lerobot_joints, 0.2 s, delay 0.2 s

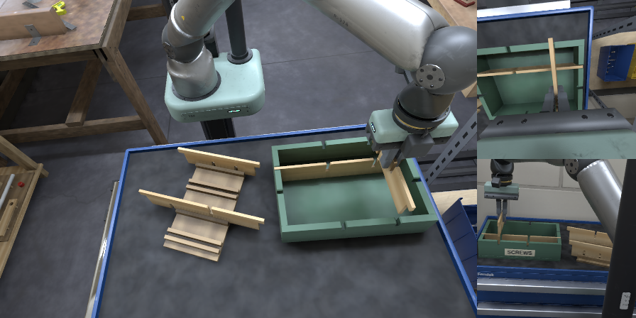R joints -46 39 -8 63 6 79 39, 509 416 112, -1 1 -100, 1 100 1, 5. Torso joints 507. Camera 790 181 596, -55 -7 -83, 5 99 -12
{"j1.pos": -45.8, "j2.pos": 38.9, "j3.pos": -8.0, "j4.pos": 62.7, "j5.pos": 5.8, "j6.pos": 78.9, "j7.pos": 38.7, "grip.pos": 5, "t1.pos": 506.7}

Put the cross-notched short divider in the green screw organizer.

{"j1.pos": -45.6, "j2.pos": 39.0, "j3.pos": -8.0, "j4.pos": 63.2, "j5.pos": 5.9, "j6.pos": 78.5, "j7.pos": 38.7, "grip.pos": 0, "t1.pos": 506.7}
